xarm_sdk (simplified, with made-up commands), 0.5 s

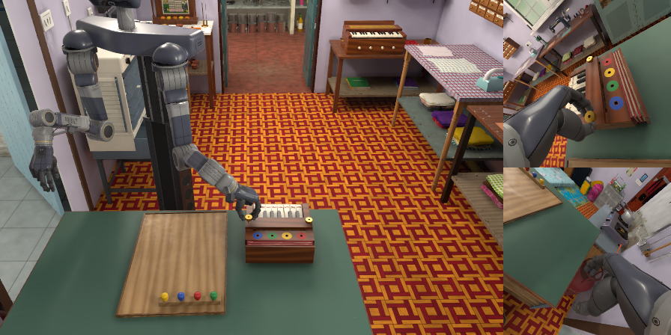R 440 -118 998, 0 0 -100, 86 50 0, 64, tips 15 7 125, 24 86 125, 6 86 125, -10 40 66, -22 39 59. L 271 599 950, 0 0 -100, 69 -72 0, 18, tips 15 -30 124, 24 -65 125, 5 -62 125, -10 -43 56, -22 -42 51. Base. Camera 1244 1050 1890, -75 -34 -56, -41 91 0
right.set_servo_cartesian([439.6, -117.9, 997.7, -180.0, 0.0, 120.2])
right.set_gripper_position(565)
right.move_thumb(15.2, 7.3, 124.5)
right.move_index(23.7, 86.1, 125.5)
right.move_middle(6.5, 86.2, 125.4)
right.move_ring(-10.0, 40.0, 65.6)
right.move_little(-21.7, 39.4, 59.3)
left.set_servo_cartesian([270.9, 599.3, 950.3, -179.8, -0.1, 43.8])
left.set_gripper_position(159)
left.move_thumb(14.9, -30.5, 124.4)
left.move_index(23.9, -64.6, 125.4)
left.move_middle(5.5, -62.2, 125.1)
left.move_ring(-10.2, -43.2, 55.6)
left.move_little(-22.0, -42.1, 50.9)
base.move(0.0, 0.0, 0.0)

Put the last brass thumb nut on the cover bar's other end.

right.set_servo_cartesian([439.5, -117.8, 997.8, -180.0, -0.1, 120.2])
right.set_gripper_position(567)
right.move_thumb(15.2, 7.6, 124.5)
right.move_index(23.7, 86.0, 125.5)
right.move_middle(6.4, 86.3, 125.4)
right.move_ring(-10.1, 40.0, 65.4)
right.move_little(-21.4, 39.5, 59.3)
left.set_servo_cartesian([269.1, 599.2, 943.4, -179.8, -0.1, 43.8])
left.set_gripper_position(27)
left.move_thumb(16.9, -44.4, 120.3)
left.move_index(22.4, -55.8, 122.8)
left.move_middle(5.5, -57.1, 123.2)
left.move_ring(-10.3, -43.5, 55.3)
left.move_little(-21.6, -42.2, 51.1)
